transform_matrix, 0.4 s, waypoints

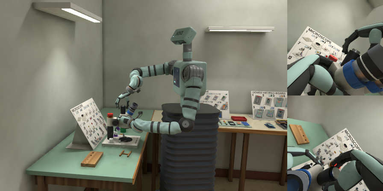R 454 29 257, 0 0 -100, 99 13 0, 45, tips 12 10 104, 20 67 105, 5 67 105. L 436 56 190, -8 -99 -13, -99 9 -13, 72, tips 12 4 105, 20 -82 106, 5 -79 107. Base. Camera 460 1665 631, -9 -98 -17, -100 9 2
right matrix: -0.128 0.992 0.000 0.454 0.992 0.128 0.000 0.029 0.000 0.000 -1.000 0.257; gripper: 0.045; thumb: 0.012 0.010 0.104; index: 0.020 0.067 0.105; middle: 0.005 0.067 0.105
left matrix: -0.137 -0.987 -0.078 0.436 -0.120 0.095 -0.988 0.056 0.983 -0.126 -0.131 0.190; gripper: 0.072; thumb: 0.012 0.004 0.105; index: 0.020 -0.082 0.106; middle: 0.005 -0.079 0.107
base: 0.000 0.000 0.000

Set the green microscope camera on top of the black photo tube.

right matrix: -0.128 0.992 0.000 0.454 0.992 0.128 0.000 0.029 0.000 0.000 -1.000 0.275
left matrix: -0.139 -0.987 -0.076 0.436 -0.120 0.093 -0.988 0.056 0.983 -0.128 -0.131 0.190; gripper: 0.057; thumb: 0.011 -0.025 0.106; index: 0.020 -0.069 0.108; middle: 0.005 -0.059 0.105
